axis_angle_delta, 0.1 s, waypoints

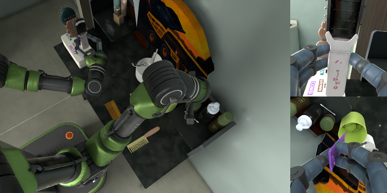R 554 -232 380, 28 12 -95, -80 58 -16, 0, tips 0 -12 147, 12 2 145, -12 0 143. L 442 256 172, 8 100 5, 100 -8 1, 24, tips 0 21 145, 12 -20 146, -12 -21 146. Base. Camera 251 -350 1030, 28 27 -92, 82 -57 8

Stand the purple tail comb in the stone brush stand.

right position: 0.0 0.1 0.0; rotation: -0.14 0.24 -0.96 0.5; thumb: 0.0 2.3 -1.1; index: 0.0 -1.7 -0.9; middle: 0.0 -1.5 -0.9
left position: -0.2 0.0 -0.9; rotation: -0.77 0.06 0.63 4.1; gripper: 1.0; thumb: 0.0 -2.0 -0.8; index: 0.0 1.8 -0.7; middle: 0.0 2.0 -0.8
base: 0.1 -0.1 0.0
